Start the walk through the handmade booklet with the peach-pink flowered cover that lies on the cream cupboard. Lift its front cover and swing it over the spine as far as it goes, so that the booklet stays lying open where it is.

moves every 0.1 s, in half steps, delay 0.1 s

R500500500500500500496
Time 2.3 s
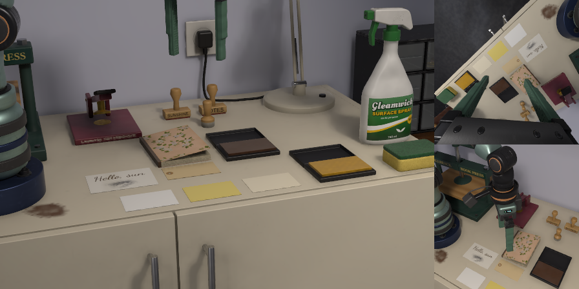C520 R494572543500600500412500548080

R500500512499496502500
R498502529499488506489
R495506549497480512500
R494510562496476514492
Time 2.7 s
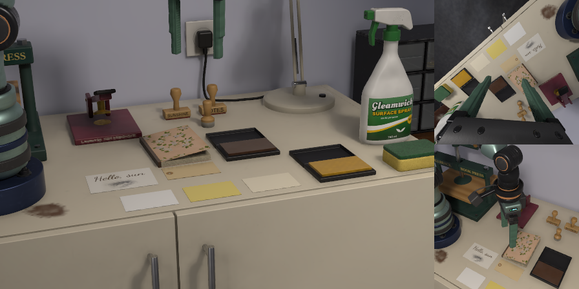C520 R494572549495600499409496541069

R496516571495472516500
R498524572494470517493
R497532569496470518500
R498538564494470517492
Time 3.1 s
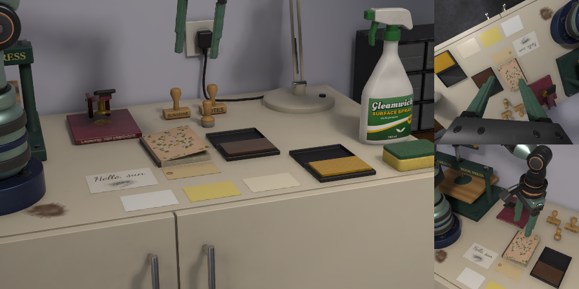C520 R493577565483598493403484520054

R499544558496470518500
R500552554497470517496
R498558546497470517500
R497564538496470518500
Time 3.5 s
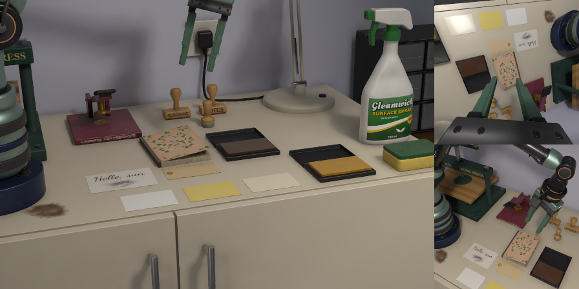C520 R493587576473595485404473502042

R497568531497472520500
R497572524498472518500
R495570516500474519500
R493564507501478517500
